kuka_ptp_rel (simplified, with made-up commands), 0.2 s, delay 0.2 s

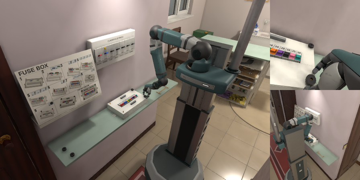R joints 94 77 126 -65 24, 51 -370 80, 26 -14 -96, -39 -92 3, 22, tips 15 21 124, 15 73 125, 6 43 73. Torso joints 888. Base. Camera 1018 339 936, -63 -54 -56, -66 75 3

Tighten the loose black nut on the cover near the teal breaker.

PTP_REL {A1 -1.28, A2 -0.88, A3 -0.13, A4 1.57, A5 -11.72}
GRIP(21.9)
